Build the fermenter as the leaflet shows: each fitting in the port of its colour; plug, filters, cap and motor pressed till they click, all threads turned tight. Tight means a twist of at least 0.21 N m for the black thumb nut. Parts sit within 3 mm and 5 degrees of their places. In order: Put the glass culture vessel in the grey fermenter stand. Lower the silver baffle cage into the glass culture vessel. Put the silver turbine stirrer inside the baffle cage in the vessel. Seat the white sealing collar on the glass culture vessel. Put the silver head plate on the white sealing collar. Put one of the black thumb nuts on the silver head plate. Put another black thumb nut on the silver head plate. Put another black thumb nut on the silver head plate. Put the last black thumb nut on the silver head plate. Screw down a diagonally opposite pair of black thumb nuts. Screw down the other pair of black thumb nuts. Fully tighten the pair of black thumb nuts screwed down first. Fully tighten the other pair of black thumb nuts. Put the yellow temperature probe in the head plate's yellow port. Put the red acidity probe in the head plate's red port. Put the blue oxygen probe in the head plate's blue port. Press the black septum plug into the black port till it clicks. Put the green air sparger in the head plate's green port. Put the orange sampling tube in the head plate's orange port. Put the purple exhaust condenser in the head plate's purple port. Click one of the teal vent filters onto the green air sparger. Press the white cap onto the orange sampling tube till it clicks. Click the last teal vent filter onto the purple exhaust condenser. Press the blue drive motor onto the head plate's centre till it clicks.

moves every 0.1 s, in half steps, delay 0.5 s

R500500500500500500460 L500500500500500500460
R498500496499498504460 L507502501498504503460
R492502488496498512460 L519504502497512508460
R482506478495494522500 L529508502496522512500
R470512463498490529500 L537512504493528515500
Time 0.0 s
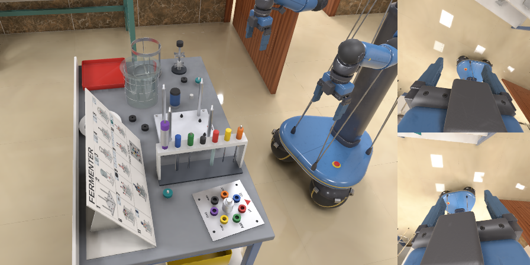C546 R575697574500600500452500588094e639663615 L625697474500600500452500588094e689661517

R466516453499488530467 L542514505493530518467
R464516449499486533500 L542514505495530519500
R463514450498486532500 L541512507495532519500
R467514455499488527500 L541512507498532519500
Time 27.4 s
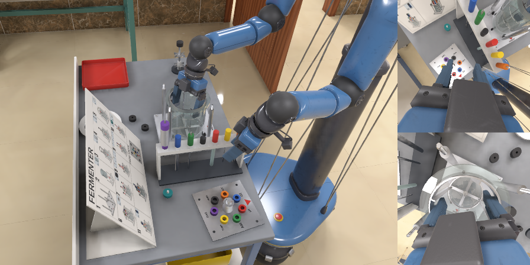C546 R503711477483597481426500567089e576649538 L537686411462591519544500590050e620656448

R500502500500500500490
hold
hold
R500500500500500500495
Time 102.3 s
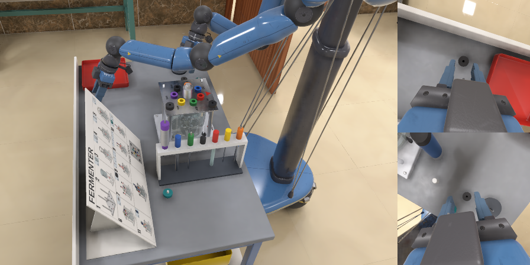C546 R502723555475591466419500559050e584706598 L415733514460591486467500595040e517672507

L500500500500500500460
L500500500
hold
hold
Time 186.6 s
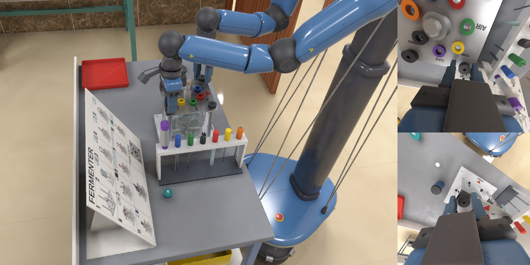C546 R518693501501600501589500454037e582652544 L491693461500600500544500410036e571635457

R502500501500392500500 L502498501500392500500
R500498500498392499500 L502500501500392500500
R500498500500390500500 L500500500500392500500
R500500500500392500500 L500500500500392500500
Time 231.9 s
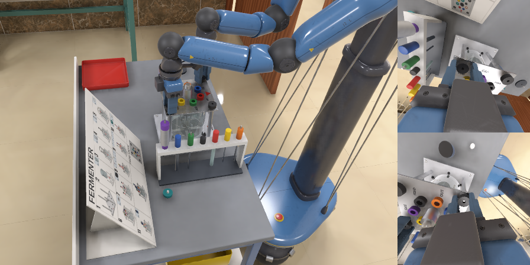C546 R517694501500600500576500565027e582653544 L491694461500600500462500593036e571635457

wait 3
L499498502500502500500
L499498502500512500500
L499498502500522500500
L498498504500526500500
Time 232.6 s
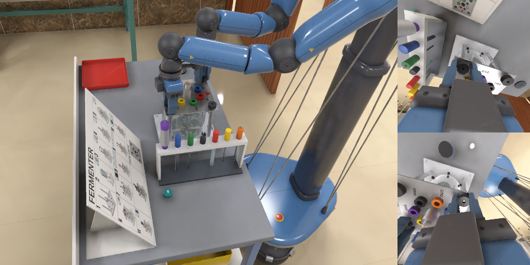C546 R517694501500600500576500565027e582653544 L491694460500600500462500593027e571635457

L498498504500528500500
L498498504500528500500
L498498504500526500500
L498498504500520500500
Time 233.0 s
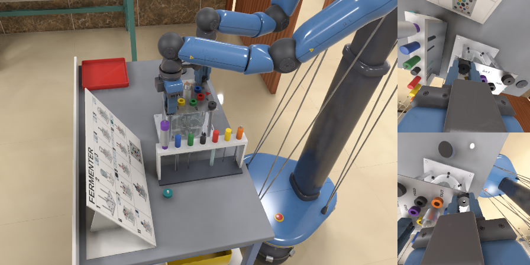C546 R517694501500600500576500565027e582653544 L491694460500600500468500595026e571635457

L498498504500514500500
L498498504500510500500
L498498504500510500500
L498498504502512501500
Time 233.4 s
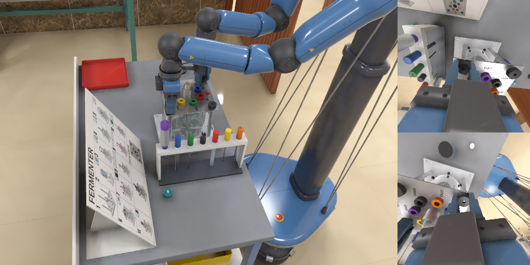C546 R517694501500600500576500565027e582653544 L491694460500600500486500599026e571635457

L498498504502512501500
L498498504500518500500
L498498504500526500500
L498498504499528502500
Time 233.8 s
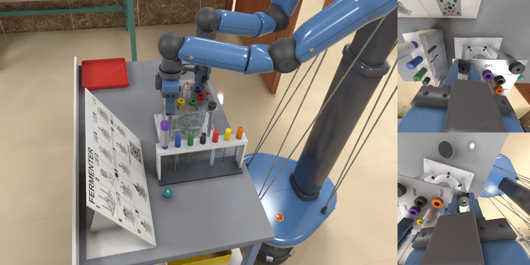C546 R517694501500600500576500565027e582653544 L491694460500600500495500600026e571635457

L500498504501526503500
L500498504502520501500
L500498504500514500500
L500498504500512500500
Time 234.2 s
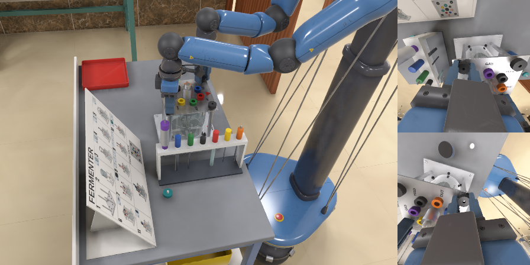C546 R517694501500600500576500565027e582653544 L491694460500600500507500600026e571635457

L500498504500512500500
L500498504500510500500
L500498504500510500500
L500498504500512500500
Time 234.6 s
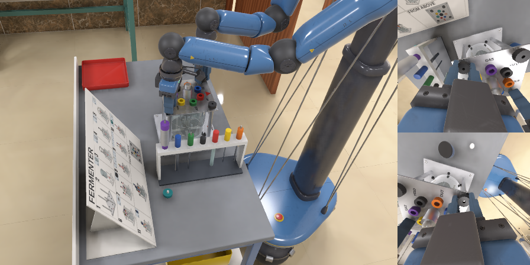C546 R517694501500600500576500565027e582653544 L491694460499600500521500598026e572635457

L500498504500512500500
L500498504500510500500
L500498504500510500500
L500498504500512500500
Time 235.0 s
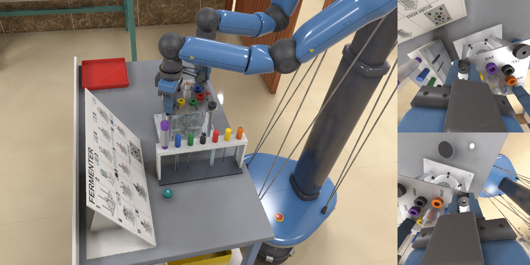C546 R517694501500600500576500565027e582653544 L491694460499600500528501596026e572635457

L500498504500514500500
L500498504500520500500
L500498504500524500500
L499498506500520500500
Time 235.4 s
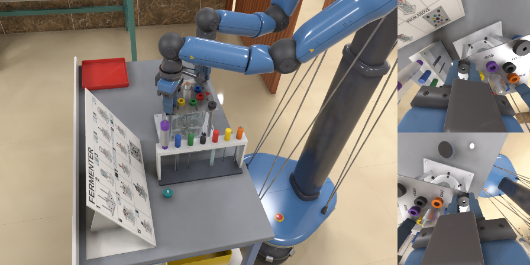C546 R517694501500600500576500565027e582653544 L491694460500600500534501594026e572635457

L499498506500514500500
L500498504502512501500
L500500500500498500500
hold
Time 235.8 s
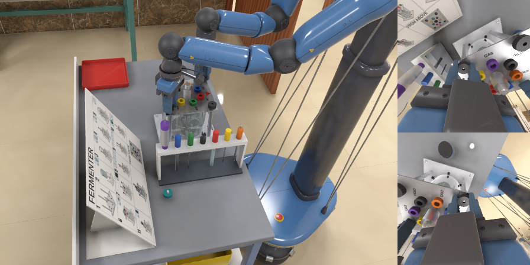C546 R517694501500600500576500565027e582653544 L491694460500600499545501589026e572635457

hold
hold
hold
L499500502500518500500
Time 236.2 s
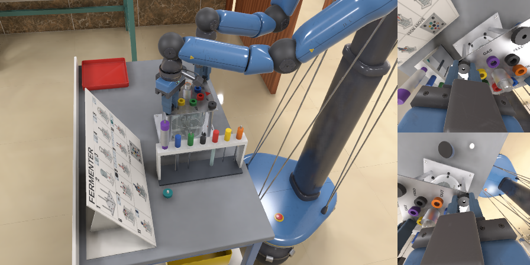C546 R517694501500600500576500565027e582653544 L491694460499600500552501586026e571635457

L499500502500538500500
L501500503500558500500
L502500501500572500500
L502500501500578500500
L502500501498578499500
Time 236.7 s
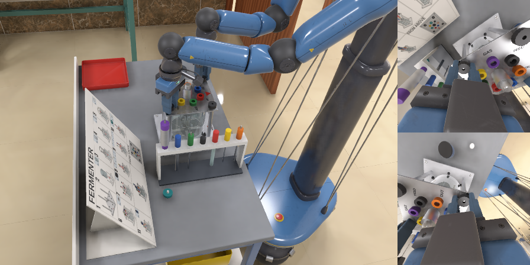C546 R517694501500600500576500565027e582653544 L491694460500600499551501586026e571635457

L501500503498578499500
L501500503500578500500
L502498501501566498500
L503498499499548497500
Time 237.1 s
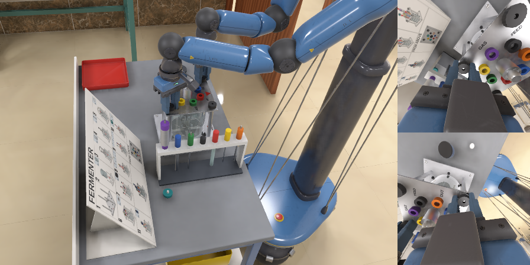C546 R517694501500600500576500565027e582653544 L491694460499600500584501555026e572635457

L502500501500526500500
hold
hold
R499500502500500500514 L502500501500500500514
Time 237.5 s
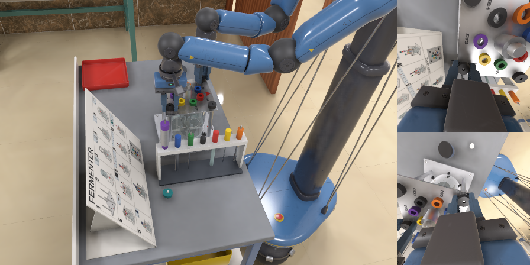C546 R517694501500600500576500565027e582653544 L491694460499600499600501508028e571635457

hold
hold
hold
hold
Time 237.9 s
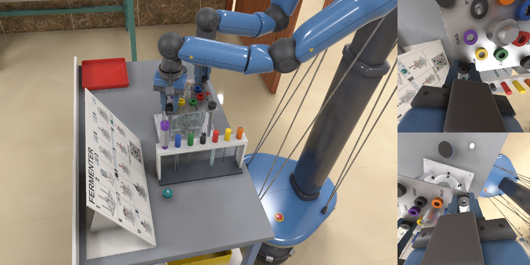C546 R517694501500600500576500565027e582653544 L491694460500600499599500485026e571635457

hold
hold
R503498499
hold
hold
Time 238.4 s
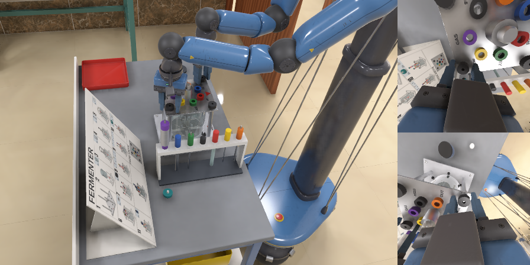C546 R517694501500600500576500565040e582653544 L491694460500600499599500485040e571635457

hold
R498476504498496504500 L503476499500496500500
R496456509498488510500 L510454498504488500500
R491456531503466512500 L527454494515468500500
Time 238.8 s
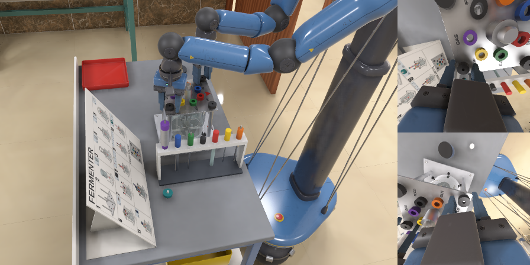C546 R517694501500600500576500565041e582653544 L491694460500600499599500485040e571635457

R485468557510444513500 L546468490524446500500
R480480574512432516500 L558480484527434503500
R477492582512428516500 L564490480528430506500
R476498583510426517500 L564496480526430510500
R476502583507424518500 L562498479525430513500
